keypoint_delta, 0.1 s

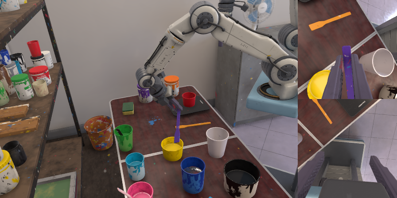R 324 376 1158, 0 100 0, 54 0 84, 80. L 76 588 924, 51 81 30, 85 -43 -29, 13. Camera 1478, -4 50 87, 100 9 0

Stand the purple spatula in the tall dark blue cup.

R500500500500500500500500500 L519483408500476542523463541
